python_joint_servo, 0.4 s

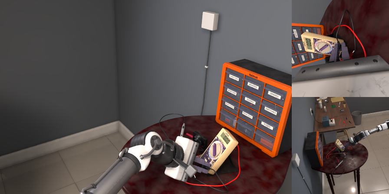R joints 8 56 -79 83 17 -52 -65, 841 428 780, 67 47 -57, -21 -61 -76, 9. Torso joints 613. Camera 813 -228 1320, -20 87 -44, 97 22 1
arm.servo_j([0.137, 0.973, -1.382, 1.450, 0.305, -0.902, -1.141])
arm.gripper.move(0.009)
torso.move(0.613)

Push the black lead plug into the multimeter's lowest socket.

arm.servo_j([0.137, 0.878, -1.305, 1.457, 0.235, -0.874, -0.932])
arm.gripper.move(0.000)
torso.move(0.612)
